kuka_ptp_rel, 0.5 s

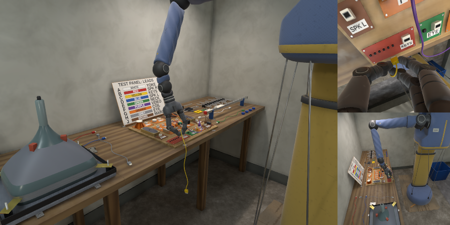R joints 38 91 -101 105 -33 8 -65, 232 -618 788, -13 36 -92, -94 26 24, 0, tips 0 -13 175, 15 19 179, -15 -3 173. Torso joints 922. Base. Camera 960 195 1232, -59 -75 -29, -78 62 0

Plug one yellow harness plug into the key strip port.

PTP_REL {A1 0.26, A2 4.95, A3 -1.07, A4 1.43, A5 -0.41, A6 2.44, A7 -2.86}
SET_torso({t1 -1.0})
